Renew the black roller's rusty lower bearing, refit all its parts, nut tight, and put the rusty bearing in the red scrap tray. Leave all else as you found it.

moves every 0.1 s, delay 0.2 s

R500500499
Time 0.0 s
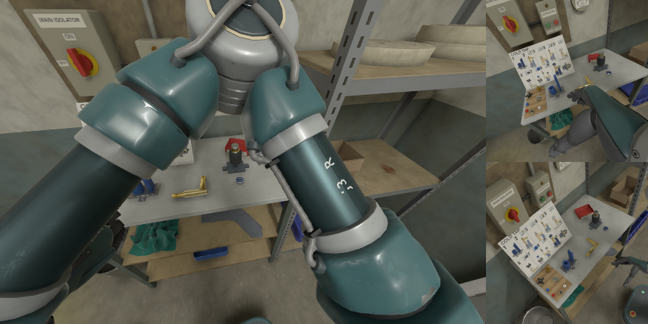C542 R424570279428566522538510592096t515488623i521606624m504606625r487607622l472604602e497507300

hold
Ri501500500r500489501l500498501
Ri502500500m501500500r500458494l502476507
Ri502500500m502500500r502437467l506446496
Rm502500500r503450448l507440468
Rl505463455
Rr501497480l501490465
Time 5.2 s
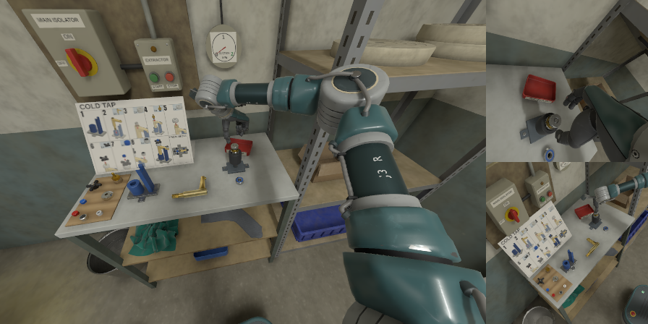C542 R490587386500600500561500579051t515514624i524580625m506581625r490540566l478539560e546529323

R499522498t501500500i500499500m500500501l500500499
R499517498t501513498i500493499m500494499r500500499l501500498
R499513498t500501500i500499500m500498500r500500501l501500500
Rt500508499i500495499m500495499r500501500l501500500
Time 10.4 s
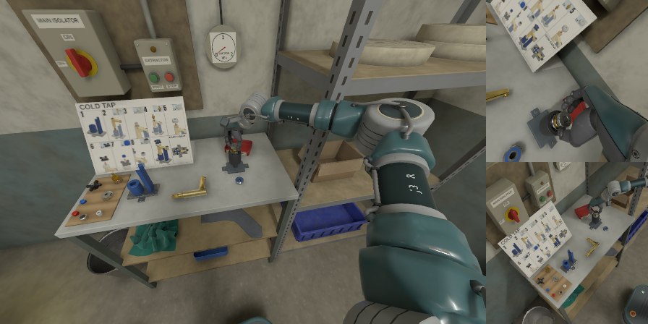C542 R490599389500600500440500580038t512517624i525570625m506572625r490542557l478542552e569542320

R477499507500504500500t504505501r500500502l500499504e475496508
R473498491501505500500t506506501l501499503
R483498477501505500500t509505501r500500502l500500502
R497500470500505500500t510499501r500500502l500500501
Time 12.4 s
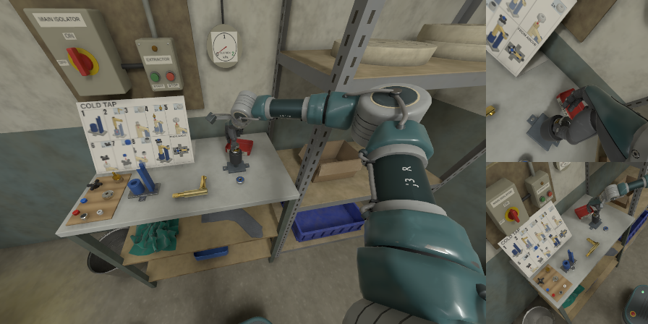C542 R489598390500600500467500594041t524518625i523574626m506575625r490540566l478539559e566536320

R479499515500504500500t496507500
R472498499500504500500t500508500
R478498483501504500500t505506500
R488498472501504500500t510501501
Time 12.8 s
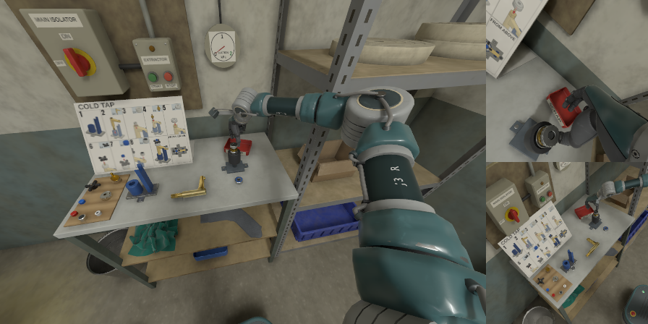C542 R490599398500600499474500596045t508514624i523574626m506575625r490540566l478539559e559537322

R504500472500504500500t510491502
R519502480500505499500t506484503
R526502496500505499500t501485502
R524501510500505500500t497490500
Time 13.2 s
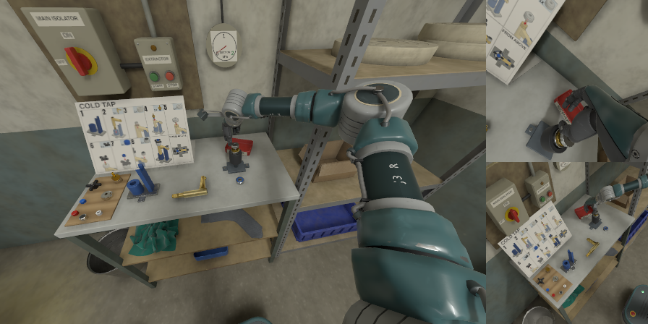C542 R485597391500600500479500598030t518530623i523574626m506575625r490540566l478539559e560535321

R514501521499505500500t493497500
R499500526500504500500t492504499
R483499518500504499500t495510499e473499508
R472499504500504500500t500512499
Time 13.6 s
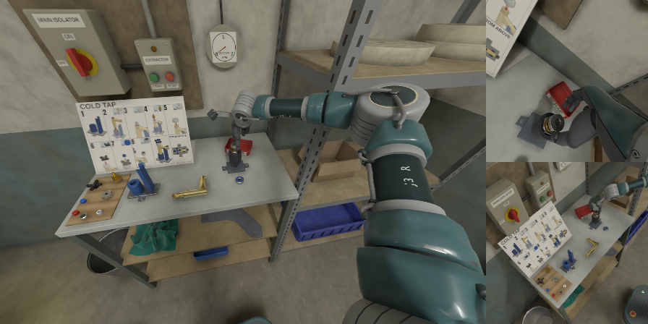C542 R494598394500600500486500599052t519507625i523574626m506575625r490540566l478539559e563536321

R475498487501504500500t506511500
R483499474501505500500t512505501
R499500471500505500500t512494503
R515502476500505499500t508486504
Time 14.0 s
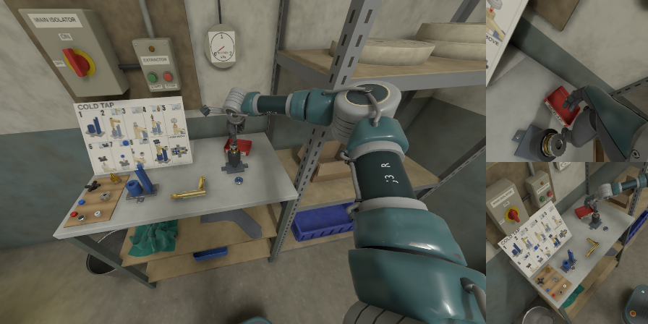C542 R487598397500600500491500600032t506527622i523574626m506575625r490540566l478539559e554535322

R525501492500505500500t501486503
R526500506500505500500t497490501
R517501519500504499500t493495500
R505501526500504499500t492504499
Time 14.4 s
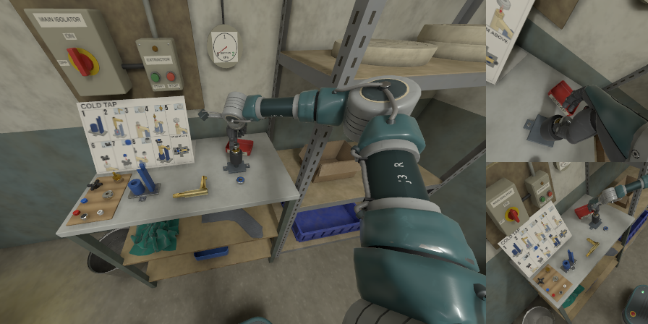C542 R491598390500600500498500600040t525519625i523574626m506575625r490540566l478539559e561533321

R487500521500504500500t493512499
R474499509500505500500t499516499
R472499491501505500500t505513500
R479499477501504500500t511506501
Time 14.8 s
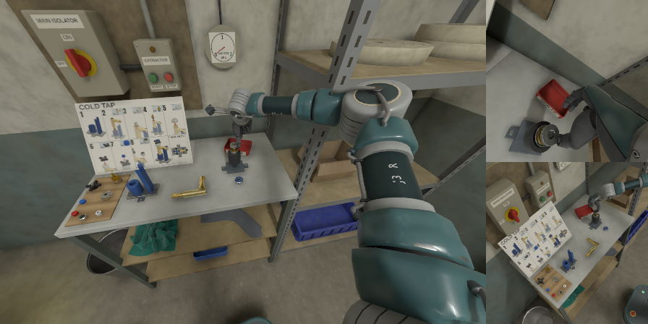C542 R493598398500600499504501600049t509510624i523574626m506575625r490540566l478539559e556535323

R495500471500504500500t511495502
R512501474500505499500t506487503e514494495
R524501488500505500500t500487502e517497495
R527500502500505500500t495490501e514499496
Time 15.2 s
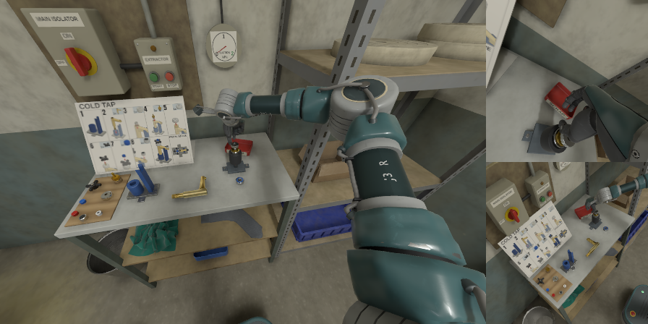C542 R487597392500600500510500600028t518531623i523574626m506575625r490540566l478539559e554533322

R521501516500505499500t492495500
R509500525500505499500t492505499
R489501522500504500500t498508500
R474500511500504500500t500507500
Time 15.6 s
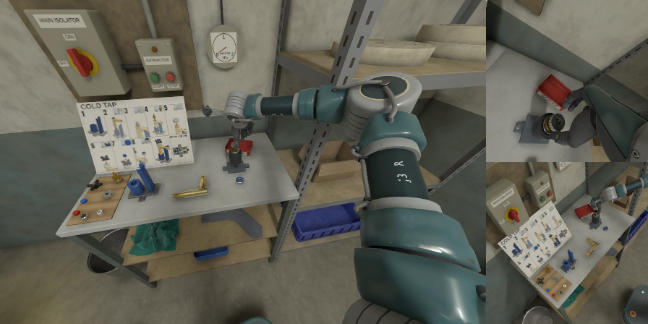C542 R496597393500600500517500599049t516510625i523574626m506575625r490540566l478539559e559532322

R473499493500504500500t503504500
R479499478501504499500t505498500
R495500472501504499500t503492501
R510500474500504500500t499491501
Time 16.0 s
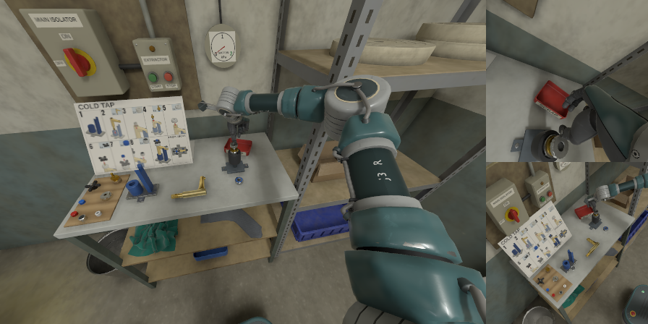C542 R490597398500600499523501597032t513527623i523574626m506575625r490540566l478539559e549533323

R512497481500503500500t498494501
R505496486
R498496491t498501500
Rt499502500
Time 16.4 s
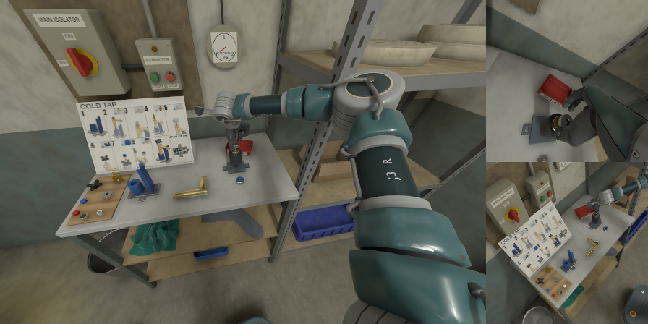C542 R491597389500600500528500596042t517517625i523574626m506575625r490540566l478539559e554531322

R498499497
Rt500502500
Rt500503500i500497500m501499500
Rt500506500i500494500m501495500
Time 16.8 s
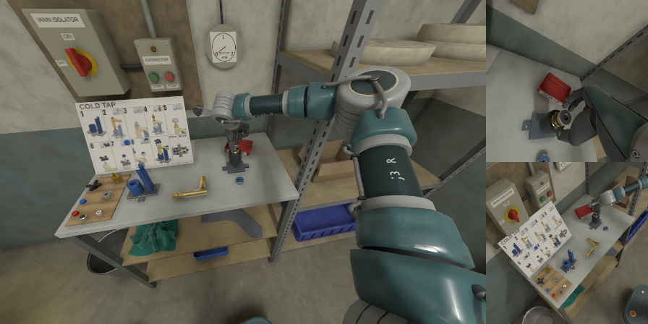C542 R490596387500600500528500596041t515518625i523574626m506575625r490540566l478539559e554530322

Rt500506500i500494500
Rt500506500i500494500m500495500
Rt500505500i500493500m500495500
Rt500500499i500498499m500495500
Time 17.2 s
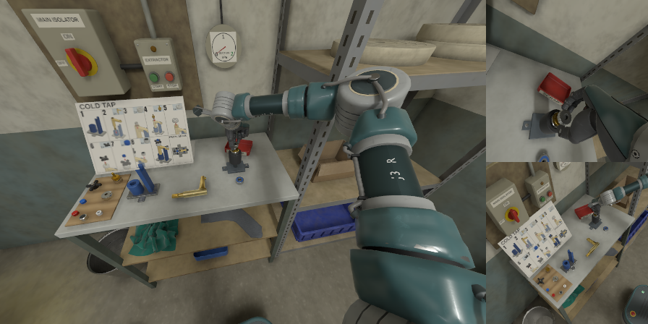C542 R490596386500600500528500596030t515524625i523568626m507570625r490540566l478539559e554530322

Ri500499499m500498500
Rt501509498i499494498m499498499
Rt501517496i499490498m499495498r500500497l501500498
Rt501517496
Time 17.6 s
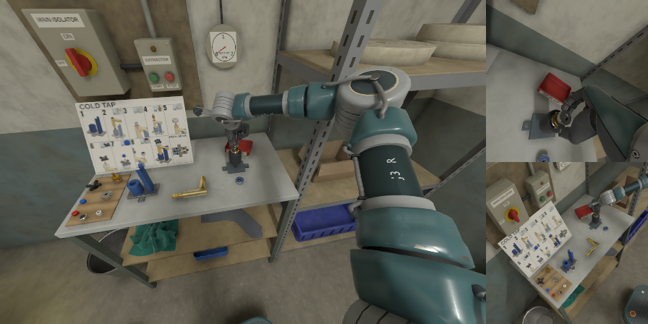C542 R490596386500600500528500596028t515524624i524566625m507567626r490540566l478539559e554530321

Rm500494498r500500497l501500497
Ri498490497m500493497r500500497
Rt502516496r500500497l501500498
Rr500500497l500500498
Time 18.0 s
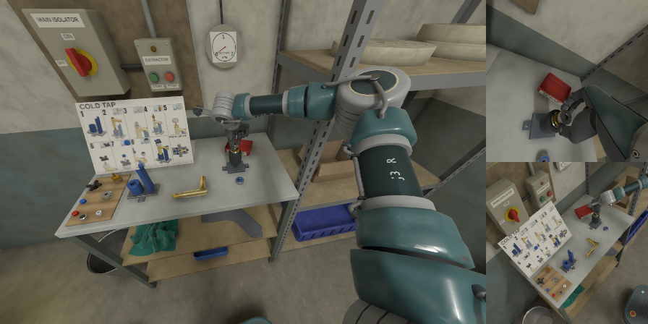C542 R490596386500600500528500596025t514527624i524565626m506567625r490540563l479539557e554530321

Rt502517496r500500497l500500498
R500499498500499500500t502518495i499490497l500500498
R500499498500482500500r500501498l500501498
R500499498500461500500t502519495i498489497m500492497l500501498
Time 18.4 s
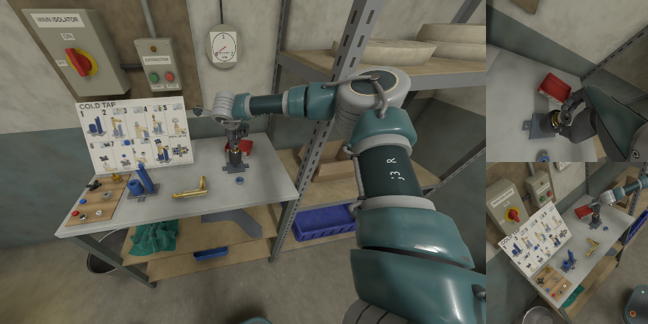C542 R490596386500600500528500596024t515527624i524565626m506567625r491540559l479539554e554530321

R501498498500452501500t503521494i498488497m500491497r499501498
R500498498500453501500r499501499l500501499
R500494498500461501500t502520494i498487496
R500485498500478500500r500502499l500501499e510501496
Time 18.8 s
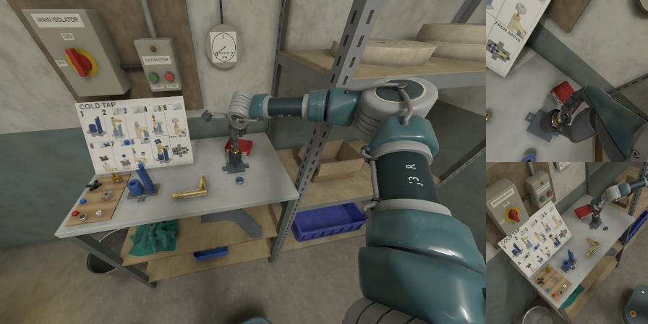C542 R490596386500600500477500597024t515527624i524566626m507567625r490541557l479540552e564533319

R502478497500495500500
R506476492501507500500
R512483488501513500500
R516492485500517500500
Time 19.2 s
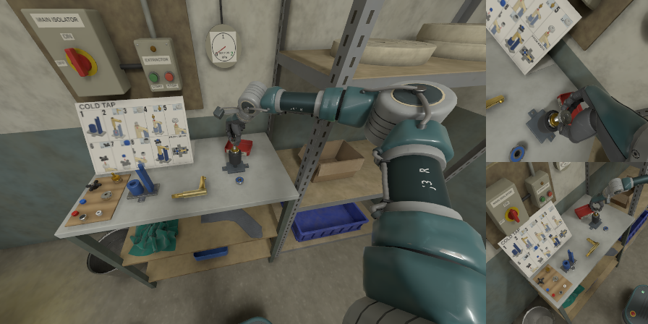C542 R491590386500600500453500588024t515527624i524566626m507567625r490543556l478541551e570534317

R518499484500518500500
R518502483500519500500
R519503483500519500500
R519504482500520500500
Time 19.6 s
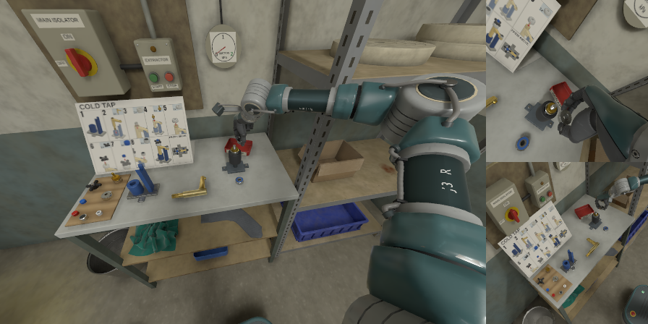C542 R498588380500600500476500597024t515527624i524566626m507567625r490543556l478541551e575530314

R521510481500519499500
R523520479500517499500e511503494
R524532479499514500500e512509495
R521541480499508500500e515516496
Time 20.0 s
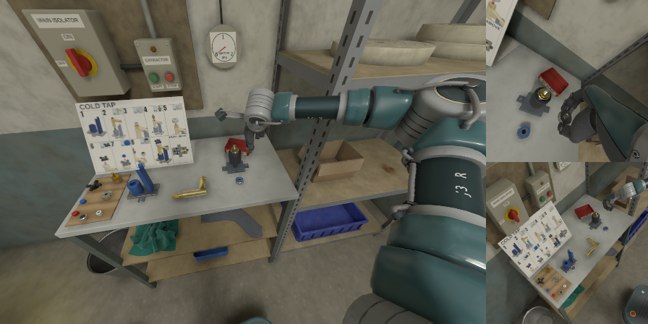C542 R507591373500600500504500600024t515527624i524566626m507567625r490543556l478541551e579530311

R518546483e515523497
R514545485e515529498
R511540488
R507533492
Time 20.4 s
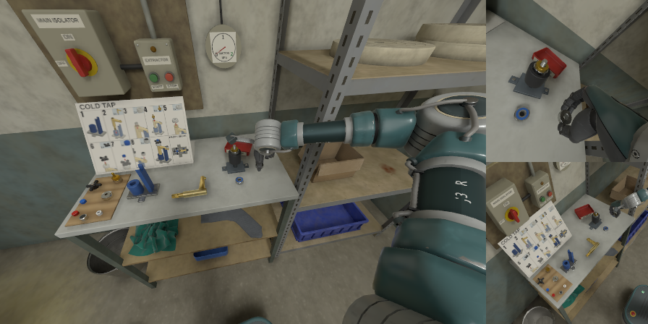C542 R515609365500600500514500599024t515527624i524566626m507567625r490543556l478541551e585535309

R504528495
R501523497
R500518499
R499509499
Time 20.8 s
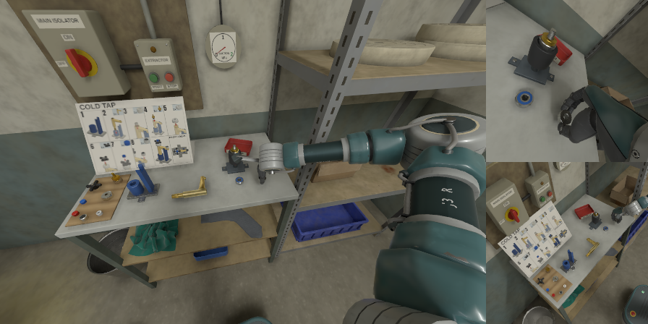C542 R518623362500600499513501599024t515527624i524566626m507567625r490543556l478541551e587544309

hold
hold
hold
Rt501512497i499492498m500494498
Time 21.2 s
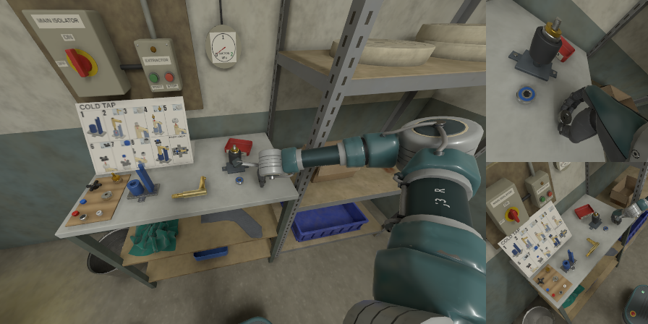C542 R518627362500600499513500599024t515527624i524565626m507567625r490543556l478541551e587546310

R500498499t500502500i500499500m500499500
Rt500499500i500501500m500501500
Rt500499500i500502500m500502500
R499499499t500499500i500502500m500502500
Rt500498500i500502500m500503500
Rt500494500i500508500m500507500r500499502l500499501
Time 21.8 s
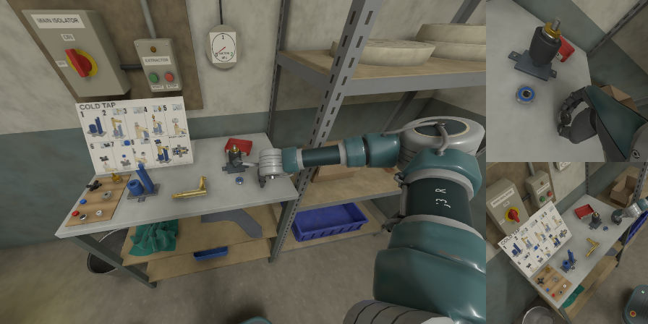C542 R518626362500600499513501599029t514525625i524568626m507569625r490543556l478541551e587546310

R499492499t501492500i500509500m500508500r500497504l500499503
R499481499m500505500r500498506l501497504
R496469502r500499504l501499505
R491461506
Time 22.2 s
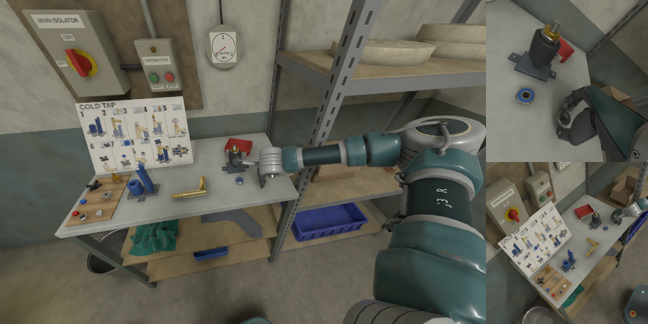C542 R518624362500600499513501599043t515518625i524576626m507577625r490541559l478540553e587546310

R486456510r500500502l500500503
R483455513r500500502e487479504
R480456516i499500499r500500502l500500502e483478506
R476459519r500500502e477480509
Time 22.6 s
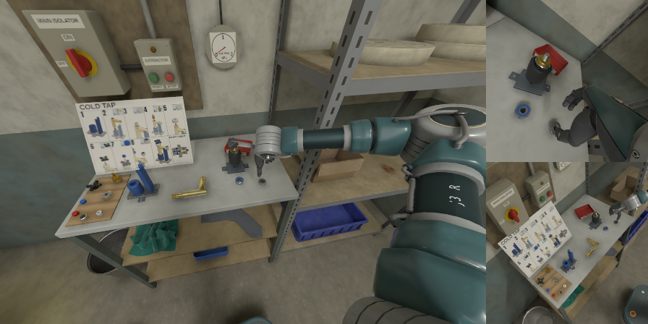C542 R514608366500600499513501599046t515516625i524577626m507577625r490540563l479539558e586540310

R471469522r500500502
R466480527
R466490527
R468495525501500500500
